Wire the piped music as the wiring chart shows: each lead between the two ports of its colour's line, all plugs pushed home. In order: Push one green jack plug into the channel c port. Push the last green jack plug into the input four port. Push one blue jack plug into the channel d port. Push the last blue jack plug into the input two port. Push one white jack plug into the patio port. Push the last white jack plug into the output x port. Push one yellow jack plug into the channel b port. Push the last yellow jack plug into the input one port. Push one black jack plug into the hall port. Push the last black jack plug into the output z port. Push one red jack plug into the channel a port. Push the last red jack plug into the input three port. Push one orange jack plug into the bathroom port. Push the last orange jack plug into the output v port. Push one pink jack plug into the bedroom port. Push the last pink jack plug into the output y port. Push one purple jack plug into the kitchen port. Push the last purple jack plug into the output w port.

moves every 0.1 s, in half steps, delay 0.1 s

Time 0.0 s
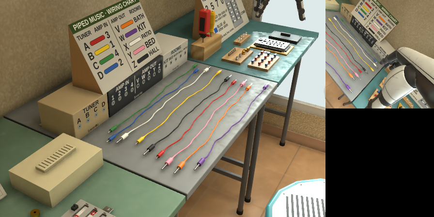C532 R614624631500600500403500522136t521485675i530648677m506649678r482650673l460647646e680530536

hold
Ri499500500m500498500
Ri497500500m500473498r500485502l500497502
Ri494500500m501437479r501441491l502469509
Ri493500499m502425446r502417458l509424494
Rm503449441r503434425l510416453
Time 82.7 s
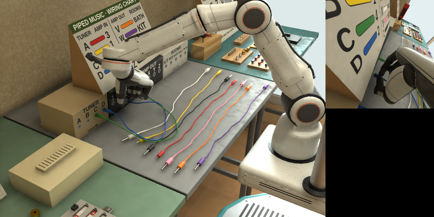C532 R468687569483598511553500585000t525561654i527586656m509564590r485561579l469559572e563588530

R492498505
R493500507
R493500507
R489498509
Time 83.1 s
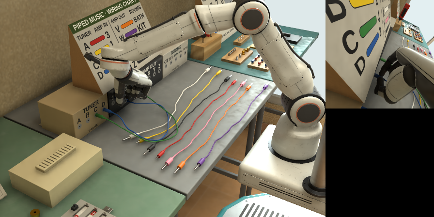C532 R467687570483598511553500585000t524561654i525586656m509564590r485561579l469559572e561589531

R487498510
R486498508
R490498506
hold
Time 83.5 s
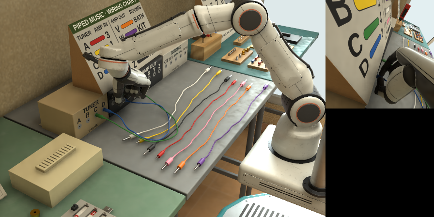C532 R466687571483598511553500585000t523562654i525586656m509564590r485561579l469559572e560590531

hold
hold
R495498503t503511494i502489495
R498498501t501500500i500499500l500500501
R500498500t500499500i500501500l500500501
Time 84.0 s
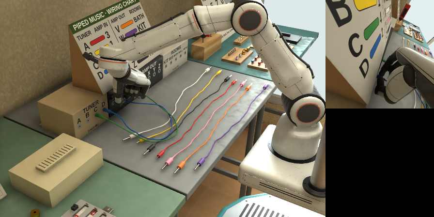C532 R466687571482598511553500585000t523561654i525587656m509564590r485561580l468559573e561589531

Rt500498500i500502500l501500500
Rt500498500i500502500l501500500
R504496500t500497500i500502500
R517478497t500490500i499505500m500498506r501497504l501498503
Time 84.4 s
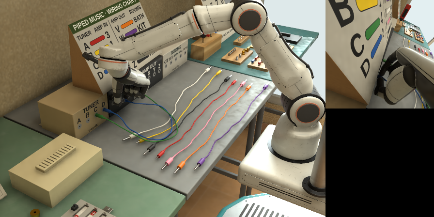C532 R465687571482598511553500585000t523559654i525589656m509564590r485561580l468559573e561589531

R531462500500504500500t501488500m500499508r501496505l500499505
R554462526498520501500i500501500m500500508r500498509l501498507
R573478556497534499500i500498500m500500508r500499507
R585490579499542498500i500496500m500499507r500500506
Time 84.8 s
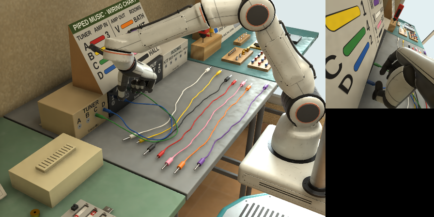C532 R473681574483598512560501580009t524547654i524592656m509563599r486557588l469557579e566586532

R588498589499546498500i500496500l500500502
R589500593499550498500i500496500m499500503r500500503l500500502
R589500593500550496500l500500502
R590500595500550496500m500500501l501500502
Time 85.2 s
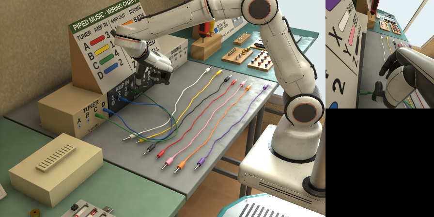C532 R492680593488598516584501555007t524546654i525588656m509562605r486557593l469556582e570584538

R589500593499550498500i500499500r500500501l501499501
R590500595499550498500l501499501
R589500593501548497500
R588504596501550497500
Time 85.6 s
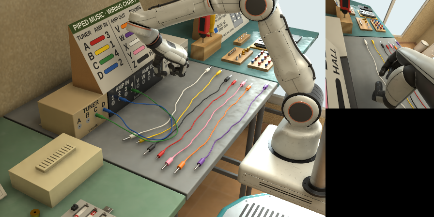C532 R513680616496598518599501517007t524547654i525588656m509562605r486557594l470556584e572585550

R587508594499548498500
R587512594499548498500
R585514591501546497500
R578516583501544497500
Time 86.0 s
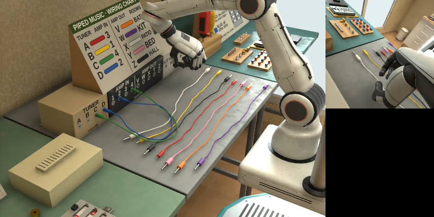C532 R529682633502599517599501486007t524547654i525588656m509562605r486557594l470555584e572588560

R571516576502540499500
R561514563502532499500
R552514553500526500500
R535518537500518500500
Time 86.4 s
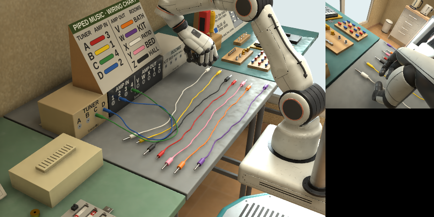C532 R543686649507599515591500459007t524547654i525588656m509562605r486557594l470555584e573594573

R522522524502512499500
R510514508
hold
hold
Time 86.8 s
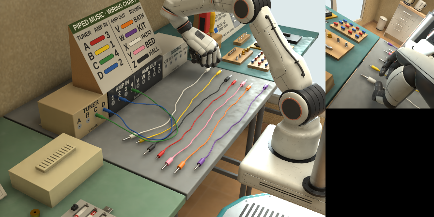C532 R548690653509599515588500452007t524547654i525588656m509562605r486557594l470555584e573598578

R500498500501500502500
hold
R502498499
R502500499
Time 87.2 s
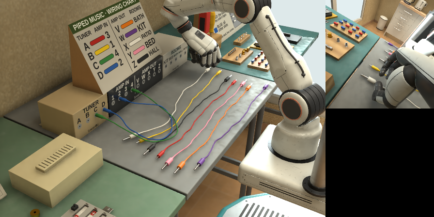C532 R547690653508599515588500452007t524547654i525588656m509562605r486557594l470555584e573598578

R507514503500502500500
R511528510500506500500
R511534510500506500500
R509532506500504500500
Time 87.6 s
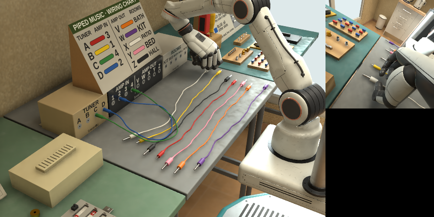C532 R549694655509599515586500449007t524547654i525588656m509562605r486557594l470555584e573599580

R506526501
R502518499
hold
R501502497
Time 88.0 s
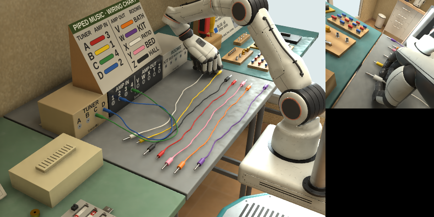C532 R549699655509599515586500448006t524547654i525587656m509562605r486557594l470555584e572601582

Rt500502500i500498500
Rt500504501i500496501
hold
Rt500503500i500496500
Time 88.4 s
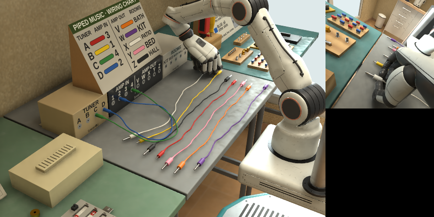C532 R550699655509599515586500448001t524550655i525584657m509562605r486557594l470555584e572601582

Rt500503500i501495500
Rt500499500i500499500
Rt500501499i500497499m500500498r500500498l500500499
Rt501504497i501495497m500499495r500500496l501500496
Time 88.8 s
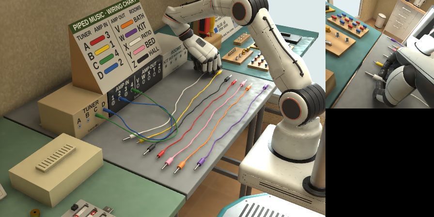C532 R549699655509599515586500449000t525551654i526582657m509562605r486557594l470555584e572601582

Rt501506497i501494497r500500496l501501496
Rt501507498i501494498m500500495r500500496l501501496
Rm500500495r500500496l501501496
Rm500500496r500500496
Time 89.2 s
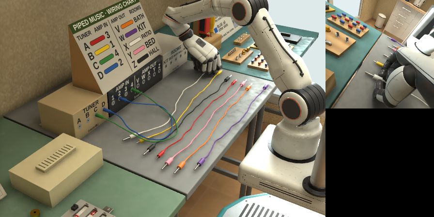C532 R549699655509599515586500449000t525552654i526581656m509561598r486557588l470557578e572601582

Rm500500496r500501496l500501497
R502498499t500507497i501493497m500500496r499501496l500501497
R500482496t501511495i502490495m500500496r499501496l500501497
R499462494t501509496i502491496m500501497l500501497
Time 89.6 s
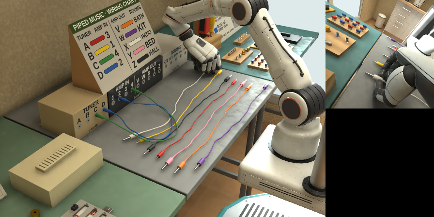C532 R549698655509599515586500448000t524552654i526581656m509561592r486558583l470558574e573601581

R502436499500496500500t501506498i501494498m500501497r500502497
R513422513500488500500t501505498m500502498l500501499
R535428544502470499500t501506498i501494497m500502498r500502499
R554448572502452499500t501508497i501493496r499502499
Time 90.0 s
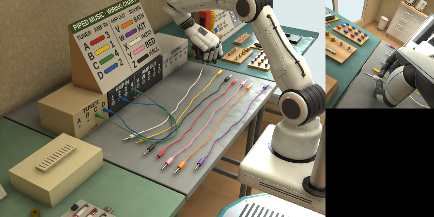C532 R552683659507598516591501459000t524552654i526580657m509563589r486559580l469559572e576596578

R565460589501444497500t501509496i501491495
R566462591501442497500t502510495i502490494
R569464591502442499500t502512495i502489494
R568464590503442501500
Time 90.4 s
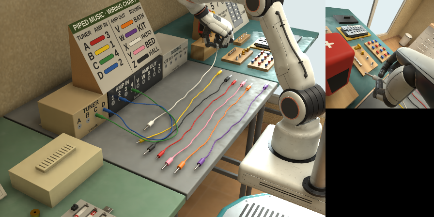C532 R564677676501599516600500495000t525552654i526580656m509564589r485561580l469559572e582592577

R566464591504442500500
R563462590504442500500t501512494
R560454581504442500500
R549442564504442500500
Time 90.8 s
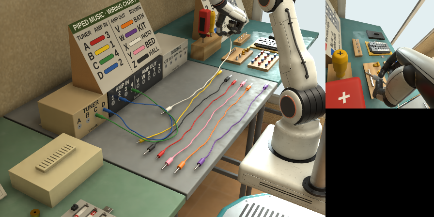C532 R578668698492599513590501543000t525552655i526581657m509564589r485561580l469559572e594588576

R525420529506444499500
R500404493507450500500
R475416452506456501500
R458454425504462500500
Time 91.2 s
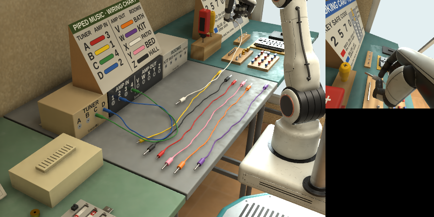C532 R579652698487599511568501573000t525552655i526581657m509564589r485561580l469559572e601581565

R448514417503474498500
R451562422502488499500
R452584424501492502500
R452584424501492502500t501510495i502490495
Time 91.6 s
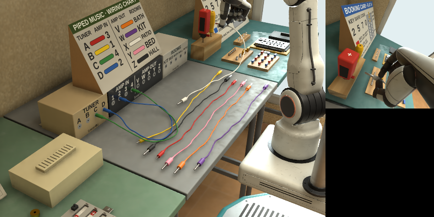C532 R568661681487598512557498582000t525552655i526581657m509564589r485561580l469559572e603576551

R458576429500494500500t501511494i502489494
R462568439500494500500
R467560447500494500500t501510495i502490495r500501499
R471552457500496500500t501506497i501494497l500500499
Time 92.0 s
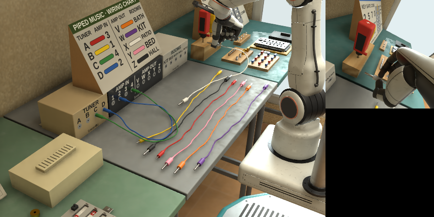C532 R560676667487598513554496584000t525552655i526581657m509564589r485561579l469559572e603575546

R474540474t501505497i501495497
R478530490498498501500
R486518500l501500500
hold
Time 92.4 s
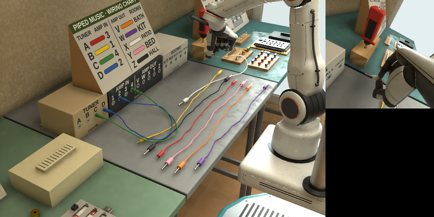C532 R555683664487598512552496585000t525552654i526581656m509564589r486561579l468560572e601575548

hold
hold
hold
R481506507501500502500
R461514517502502503500
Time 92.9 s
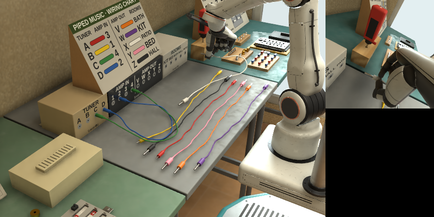C532 R555683664486598512552497585000t525552654i526581656m509564589r486561579l469560572e600576549

R450520522502502503500
R447516524502502503500t501506497i501494497
R451510523502502503500t501508496i501493496
R462504522t501509496i501492496
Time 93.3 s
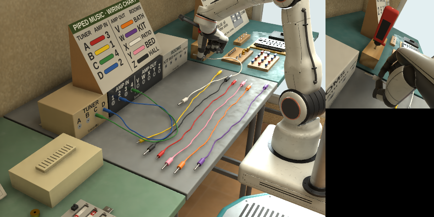C532 R544687669485598513554497584000t525552654i526581656m509564589r486561579l469560572e593579556

R475500516t501510495i502491495
R485498510t501511494i502490494
R490498506t501510495i502491495
R490496506t501506497i501494497
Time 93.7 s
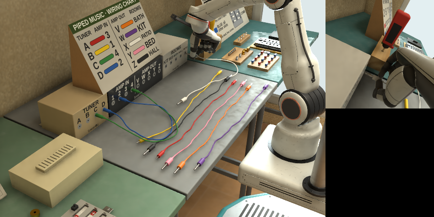C532 R539688672484598514554497584000t525552654i526581656m509564589r486561579l469560572e591580559

Rt501505498i501495498
hold
hold
hold
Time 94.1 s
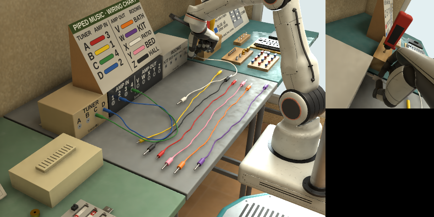C532 R537688673484598514554497584000t525552654i526581657m509564589r486561579l469560572e590581560

hold
R496498500t501506497i501494497m500500501r500500501l500500501
R490498504t501509496i501491495
R490498506t501510496
